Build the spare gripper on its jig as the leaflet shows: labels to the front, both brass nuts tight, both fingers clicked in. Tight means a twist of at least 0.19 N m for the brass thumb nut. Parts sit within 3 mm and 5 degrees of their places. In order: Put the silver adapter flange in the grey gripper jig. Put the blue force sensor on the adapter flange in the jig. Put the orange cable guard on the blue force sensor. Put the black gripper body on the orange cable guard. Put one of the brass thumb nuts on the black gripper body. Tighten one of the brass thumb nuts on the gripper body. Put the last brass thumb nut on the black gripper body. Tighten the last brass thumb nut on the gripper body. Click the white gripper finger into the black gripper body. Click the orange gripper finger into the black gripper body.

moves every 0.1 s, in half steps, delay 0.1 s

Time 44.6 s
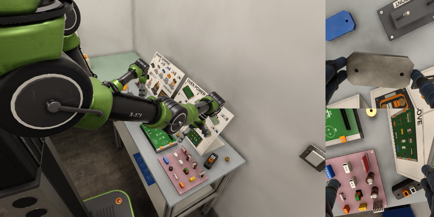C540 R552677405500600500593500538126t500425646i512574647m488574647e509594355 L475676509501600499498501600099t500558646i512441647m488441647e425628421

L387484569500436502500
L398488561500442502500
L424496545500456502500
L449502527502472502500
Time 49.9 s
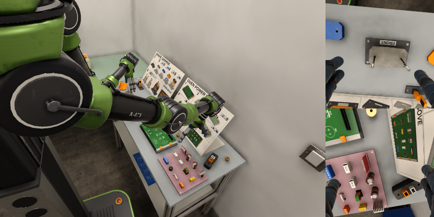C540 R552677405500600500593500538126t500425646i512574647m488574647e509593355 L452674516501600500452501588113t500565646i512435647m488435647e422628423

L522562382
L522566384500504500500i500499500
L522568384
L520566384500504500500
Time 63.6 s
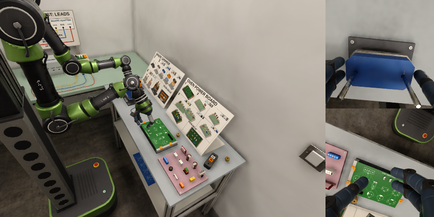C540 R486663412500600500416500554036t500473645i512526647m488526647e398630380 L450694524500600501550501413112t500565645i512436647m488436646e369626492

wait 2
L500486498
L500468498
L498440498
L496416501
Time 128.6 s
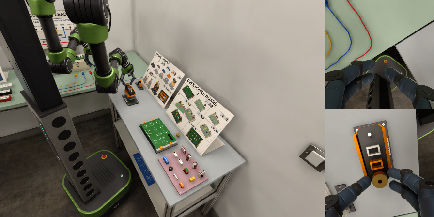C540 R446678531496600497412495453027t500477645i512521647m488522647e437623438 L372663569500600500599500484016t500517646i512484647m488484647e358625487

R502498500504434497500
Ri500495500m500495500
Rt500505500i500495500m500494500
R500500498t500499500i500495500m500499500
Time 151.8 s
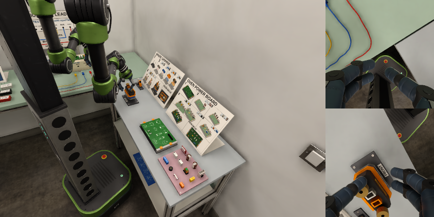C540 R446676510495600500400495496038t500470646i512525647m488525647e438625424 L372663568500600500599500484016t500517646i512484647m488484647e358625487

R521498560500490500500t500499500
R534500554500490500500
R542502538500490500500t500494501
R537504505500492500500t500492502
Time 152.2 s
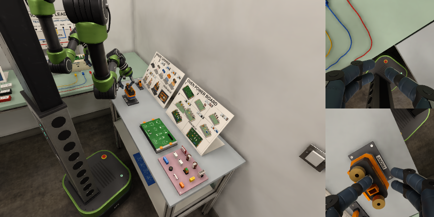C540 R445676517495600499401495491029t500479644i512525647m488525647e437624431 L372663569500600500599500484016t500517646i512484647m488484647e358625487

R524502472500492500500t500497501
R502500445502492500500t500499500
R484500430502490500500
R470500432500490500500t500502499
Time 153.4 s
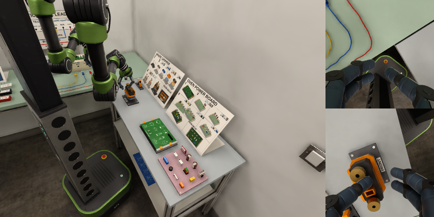C540 R446676517495600499403495475028t500480644i512525647m488525647e438624428 L372663569500600500599500484016t500517646i512484647m488484647e358625487

R527504478500490500500t500495501
R510500446502490500500t500499500
R496498428502490500500t500501500
R480498430500492500500
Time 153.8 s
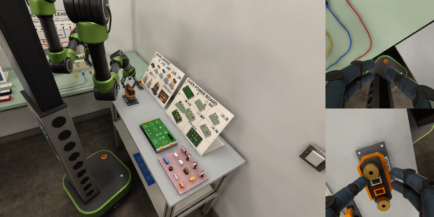C540 R451676517495600498405495469037t500471646i512525647m488525647e438625426 L372663569500600500599500484016t500517646i512484647m488484647e358625487

R469500440500492500500t500507499
R466500475500492502500t500510499
R471498510500490502500t500509499
R486498544498490500500t500502500
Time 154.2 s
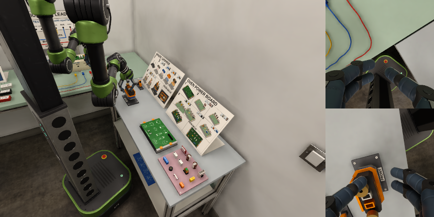C540 R447676508496600499406496465036t500472646i512525647m488525647e439625416 L372663568500600500599500484016t500517646i512484647m488484647e358625487

R499498563498490500500t500499500
R515500563500490500500t500497500
R527502549500490500500t500494501
R533506516500492500500t500491502
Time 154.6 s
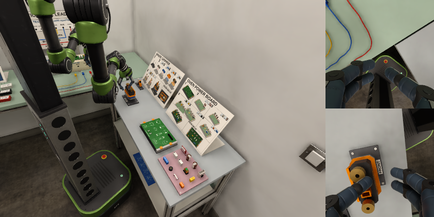C540 R446676516496600498409495460029t500480644i512525647m488525647e438625424 L372663569500600500599500484016t500517646i512484647m488484647e358625487

R530504482500492500500t500496501
R519502449502492500500t500499500
R506500428502490500500t500501500
R492498426500490500500
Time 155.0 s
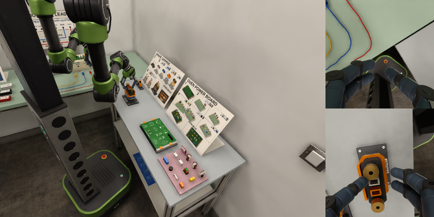C540 R451677517495600497411495455037t500471646i512525647m488525647e438625423 L372663569500600500599500484016t500517646i512484647m488484647e358625487

R479500436500490500500t500507499
R469500468500490502500t500510499
R471498506500490500500t500509499
R478496542498492500500t500502500
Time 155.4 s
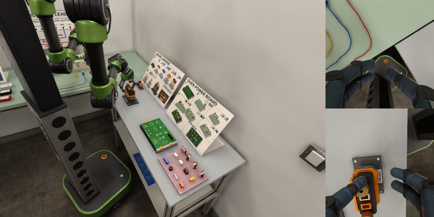C540 R449676507496600498413495450036t500472646i512525647m488525647e439625413 L372663568500600500599500484016t500517646i512484647m488484647e358625487

R489498564498492500500t500499500
R503500564500492502500
R516502554500490502500t500494501
R519504534t500491502
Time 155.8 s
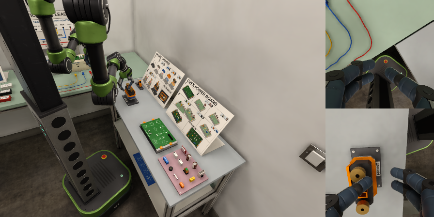C540 R446676515496600497416495446028t500480644i512525647m488525647e438625421 L372663569500600500599500484016t500517646i512484647m488484647e358625487

Rt500496501
Rt500499500
Rt500501500
hold
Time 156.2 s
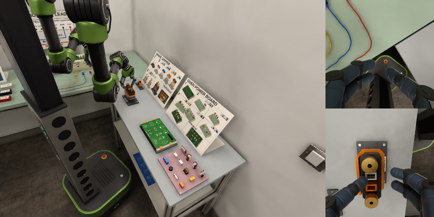C540 R448677519495600496418494444036t500472646i512525647m488525647e438625425 L372663569500600500599500484016t500517646i512484647m488484647e358625487

hold
R510500486502498500500
R520502469500494500500
R523502446500492500500
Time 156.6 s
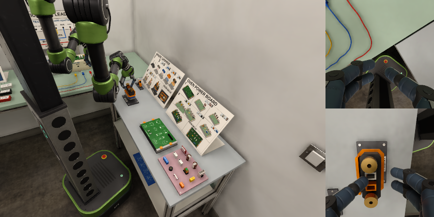C540 R448676519495600497418495443035t500473646i512525647m488525647e438625424 L372663569500600500599500484016t500517646i512484647m488484647e358625487

R516500429500490500500
R503500425500492498500
R488500431498492500500t500506499
R474502461498492500500t500509499
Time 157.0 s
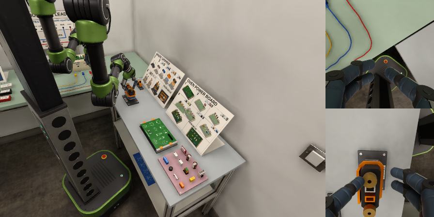C540 R452676511496600498421495439042t500466647i512525647m488525647e438625415 L372663569500600500599500484016t500517646i512484647m488484647e358625487

R469498498500490500500t500509499
R473498536500490500500t500503500
R480498561500490500500t500499500
R493500566498490500500
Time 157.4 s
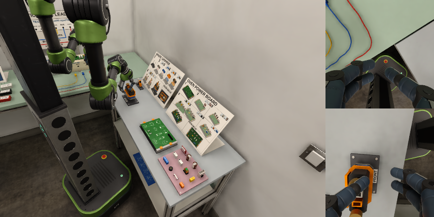C540 R448676508496600497424495435033t500476646i512525647m488525647e439625412 L372663568500600500599500484016t500517646i512484647m488484647e358625487

R508502555500490500500t500494501
R524504527500490500500t500491502
R531504494502492502500t500496501
R532502457500492500500t500499500
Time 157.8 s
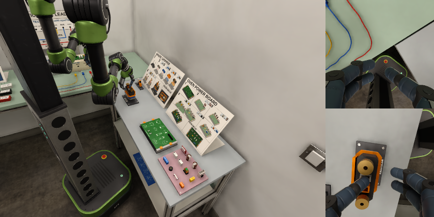C540 R448676517497600496427495431035t500474646i512525647m488525647e438625421 L372663569500600500599500484016t500517646i512484647m488484647e358625487

R525500434502490500500
R514498427500490500500
R498500432498490500500t500506499
R482502458498492500500t500509499
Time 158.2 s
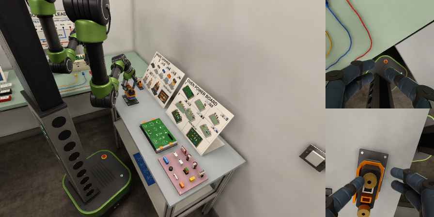C540 R453676510497600497431496428042t500466646i512525647m488525647e438625413 L372663569500600500599500484016t500517646i512484647m488484647e358625487

R471500494498492500500t500509499
R468498533500492500500t500503500
R470498557500490500500t500499500
R483500563500490500500
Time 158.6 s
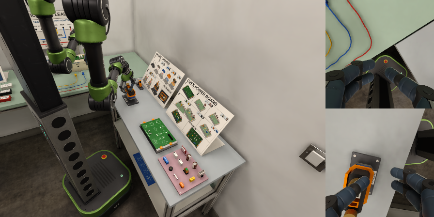C540 R449676507497600496435495424032t500476645i512525647m488525647e438625410 L372663568500600500599500484016t500517646i512484647m488484647e358625487

R498502555500490500500t500494501
R518504530500490500500t500491502
R532504499500492502500t500495501
R537502464500490502500t500499500
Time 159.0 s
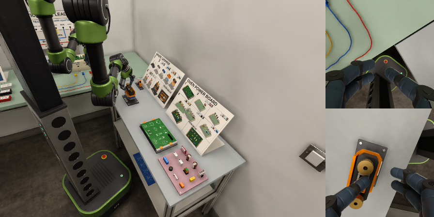C540 R448677516497600496439495421034t500474645i512525647m488525647e439625418 L372663569500600500599500484016t500517646i512484647m488484647e358625487

R536498440502490500500t500501500
R524498430500490500500
R509500432500492500500t500506499
R488502455498492500500t500508499
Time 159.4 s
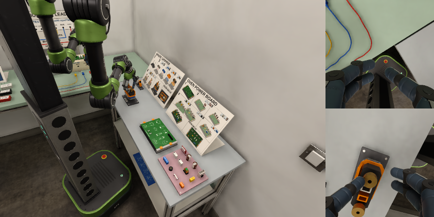C540 R453676511497600497444496418041t500467646i512525647m488525647e438625412 L372663569500600500599500484016t500517646i512484647m488484647e358625487

R470502488498492500500t500508499
R463498525500490500500t500502500
R463498550500490500500t500499500
R474500560500490500500
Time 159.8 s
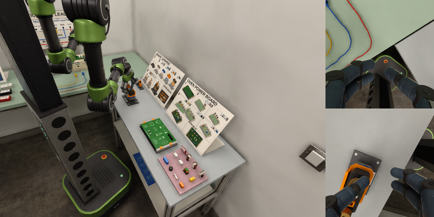C540 R451676506497600496447495415032t500476645i512525647m488525647e438625408 L372663568500600500599500484016t500517646i512484647m488484647e358625487

R490502558500492500500
R513504549500494500500t500491503
R533502532t500498502i500497500m500497500
R540504512t500505499i500496499m500496499
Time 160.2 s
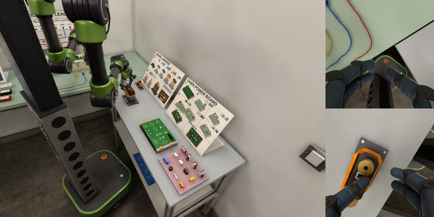C540 R448677515498600495452495413034t500474645i512525647m488525647e439625416 L372663569500600500599500484016t500517646i512484647m488484647e358625487

R540510494502500500500t500504500i500496500m500496500
R527508488t500506500i500495500m500494500
Rt500505500i500496500
Rt500506500i500495500m500495500
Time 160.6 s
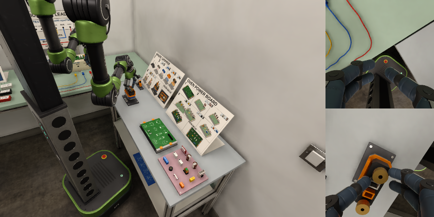C540 R454678517498600496452495412027t500477646i512521647m488521647e439625418 L372663569500600500599500484016t500517646i512484647m488484647e358625487

Rt500506500i500495500m500494500
Rt500501500i500495500m500494500
Ri500495500m500499500
R499500496t500512495i500492497m500491496
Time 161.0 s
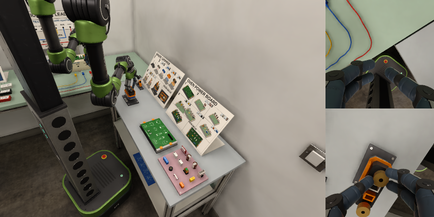C540 R455678517498600496452495412018t500482646i512517647m488517647e439625417 L372663569500600500599500484016t500517646i512484647m488484647e358625487

Rt500524489i500484493m500483492
Rt500532482i500478489m500477488
R500500498500504500500t500530484m500478490
R499498496500528500500m500478490
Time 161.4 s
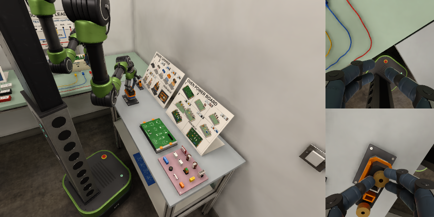C540 R455678517498600496452495413013t500485645i512515646m488514646e439625417 L372663569500600500599500484016t500517646i512484647m488484647e358625487

R499498496500556500500t500528485
R501498496502578500500
R501498496502590500500
R499498496502594500500
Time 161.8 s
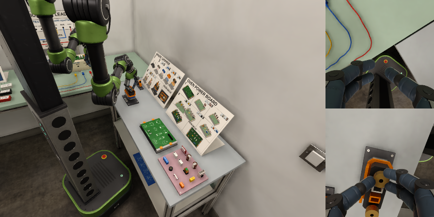C540 R455678516497600497428495430012t500485644i512514646m488514646e439625419 L372663569500600500599500484016t500517646i512484647m488484647e358625487

R499498496500594500500
R499498496500594500500
R499498496500590498500
R499498496500566498500
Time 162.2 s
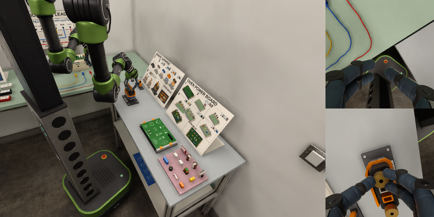C540 R455678516495600499403495475012t500485644i512513645m488514646e439625425 L372663569500600500599500484016t500517646i512484647m488484647e358625487

hold
hold
hold
hold
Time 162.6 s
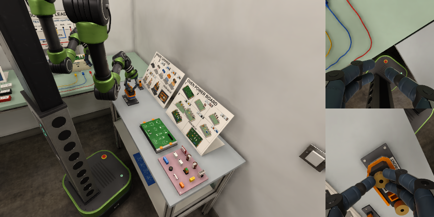C540 R455678516496600500400496496012t500485644i512513645m488515646e439624429 L372663569500600500599500484016t500517646i512484647m488484647e358625487

hold
Rt500514494i500490496m500488495
Rt500499500i500499500m500499500
Rt500498500i500501500m500501500
Rt500498500i500503500m500502500
R500498500500502500500t500497500i500504500m500503500
Rt500497500i500504500m500504500
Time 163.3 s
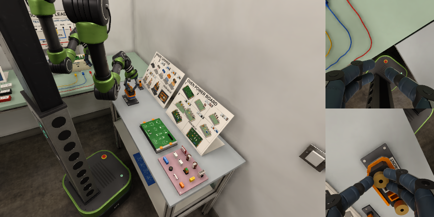C540 R455678516496600500400496497017t500482645i512515646m488517647e439624429 L372663569500600500599500484016t500517646i512484647m488484647e358625487

Ri500503500
Rt500499500i500502500m500502500
hold
hold
R499498496500480500500
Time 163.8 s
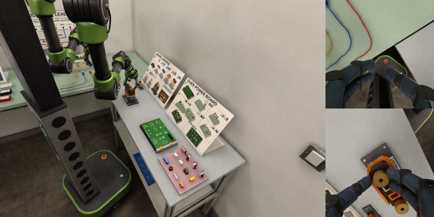C540 R455678516496600500400496497024t500479645i512519646m488521647e439624429 L372663569500600500599500484016t500517646i512484647m488484647e358625487

R500498498500442500500t500499500i500501500m500501500
R498498498500408500500i500502501
R500498500500386500500t500498501
R500498498500378500500
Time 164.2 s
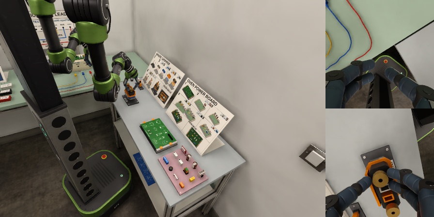C540 R455678516496600498406495466025t500479645i512520646m488521647e439625426 L372663569500600500599500484016t500517646i512484647m488484647e358625487

R500500500502376500500i500501500
R500500500504398499500t500505500i500495500m500495500
R500500500504434499500
Rt500505500i500495500m500495500
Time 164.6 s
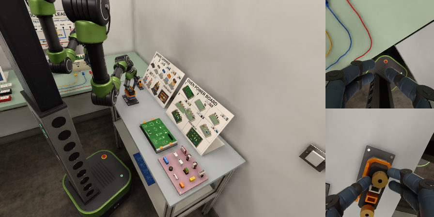C540 R455678516497600496445495417023t500479646i512519647m488520647e439625419 L372663569500600500599500484016t500517646i512484647m488484647e358625487

Rt500505500i500495500m500495500
R500498498t500503500i500498500m500499500
Rt500511496i500491497m500491497
Rt500521489i500483492m500483492
Rt500529483i500476488m500476488
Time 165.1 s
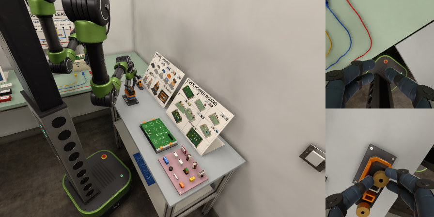C540 R455678516498600496452496412017t500483646i512516647m488517647e439625417 L372663569500600500599500484016t500517646i512484647m488484647e358625487

R500498498500516500500t500527484i500477489m500478489
R499498496500544500500t500527485m500478490
R499496496500570500500i500477489
R499496494500584500500
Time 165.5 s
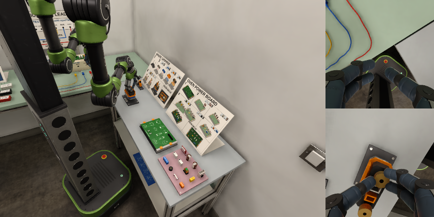C540 R455679517497600496445495416012t500485644i512515646m488515646e439625418 L372663569500600500599500484016t500517646i512484647m488484647e358625487

R499496496502592500500
R497498496502594498500
R497498496500596498500
R497496496500596500500i500480491m500477490
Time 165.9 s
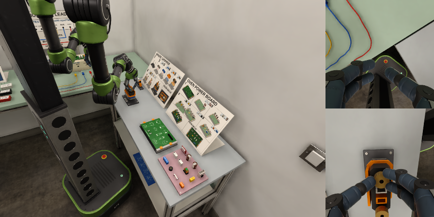C540 R455679516496600498413495451012t500485644i512513646m488515646e439625422 L372663569500600500599500484016t500517646i512484647m488484647e358625487

R498496498500582500500
hold
Ri500482492m500474488
R499496504500510500500t500526486i500485493
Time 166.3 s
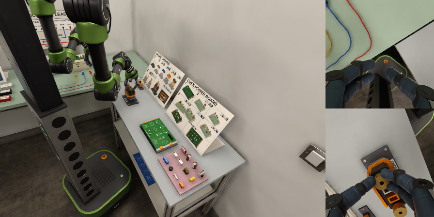C540 R455679515495600500400495493011t500486644i512509645m488517647e439624428 L372663569500600500599500484016t500517646i512484647m488484647e358625487

hold
hold
Rt500520490i500490495m500479491
Rt500507498i500496499m500492498
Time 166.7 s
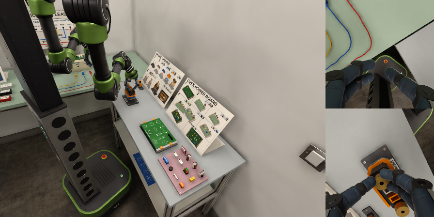C540 R455678515495600499400495497012t500485644i512510646m488518647e439624429 L372663569500600500599500484016t500517646i512484647m488484647e358625487

Rt500499500i500501500m500501500
Rt500498500i500502500m500502500
Rt500497500i500503500m500503500
Rt500496500i500504500m500503500
Rt500492500i500512500m500505499
Rt500494501i500515501m500504500
Ri500515501m500502500
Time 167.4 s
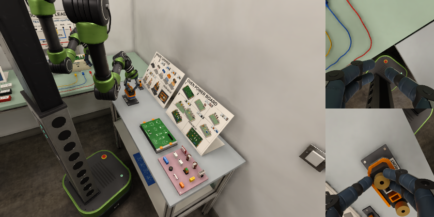C540 R455678515496600500400496497025t500478644i512517646m488523647e439624429 L372663569500600500599500484016t500517646i512484647m488484647e358625487

Ri500508501
Ri500501500
Ri500497500
R499500496
